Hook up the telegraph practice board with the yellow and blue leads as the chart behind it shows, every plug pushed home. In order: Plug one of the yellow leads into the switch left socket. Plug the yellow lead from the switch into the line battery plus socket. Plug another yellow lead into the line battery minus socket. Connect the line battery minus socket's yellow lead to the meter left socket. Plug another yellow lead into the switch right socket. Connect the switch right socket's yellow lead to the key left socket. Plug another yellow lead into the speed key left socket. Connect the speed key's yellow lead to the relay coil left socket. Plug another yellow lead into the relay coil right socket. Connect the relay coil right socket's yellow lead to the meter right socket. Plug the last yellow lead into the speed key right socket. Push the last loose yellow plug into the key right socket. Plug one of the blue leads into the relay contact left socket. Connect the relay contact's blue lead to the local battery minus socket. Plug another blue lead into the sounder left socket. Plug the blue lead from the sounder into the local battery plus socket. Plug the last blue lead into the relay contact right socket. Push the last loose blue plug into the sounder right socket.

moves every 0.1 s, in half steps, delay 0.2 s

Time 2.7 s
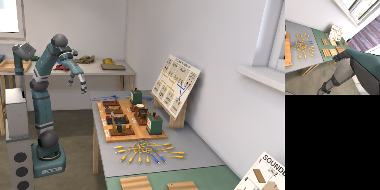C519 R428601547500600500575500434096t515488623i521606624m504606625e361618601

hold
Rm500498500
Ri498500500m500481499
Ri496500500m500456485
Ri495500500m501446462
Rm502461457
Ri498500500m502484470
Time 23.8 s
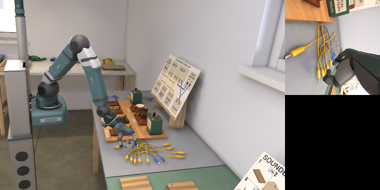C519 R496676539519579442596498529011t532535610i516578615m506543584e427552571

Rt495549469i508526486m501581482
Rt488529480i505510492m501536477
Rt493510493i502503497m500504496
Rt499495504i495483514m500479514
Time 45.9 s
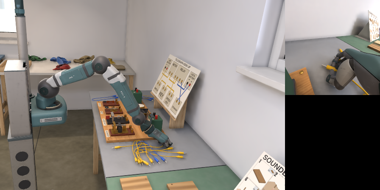C519 R548691576535586537575498434001t517534605i523556607m506544572e453579580

Rt501499500i499499500m500500497
Rm500500497
hold
R500500500501502497500m500501500
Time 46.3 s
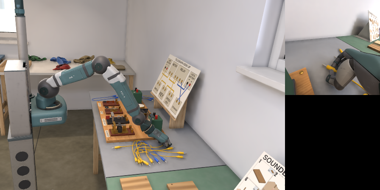C519 R548691576535586537575498434002t518533606i519557608m506544568e453579580

R498500501507508492500m500500501
R496502505515514485500i500499499m500500502
R497502506520516482500t500499500m500500502
R497500506521516480500m500500502
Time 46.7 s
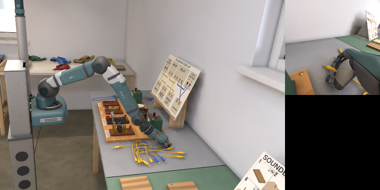C519 R549691576541583539572498431003t518533606i519557608m506544567e453579580

R496500505520516478500m500500502
R496500505518512479500m500500502
R497502504511508487500m500500502
Rt499500500
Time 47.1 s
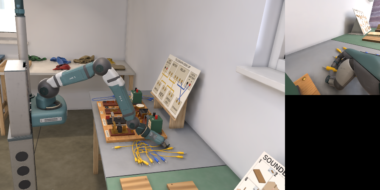C519 R548690578557569545563498422004t518532606i519557608m506544570e454581581

hold
Rm500500501
Rt500501500m500500502
Rt501505498i501496498m500500501
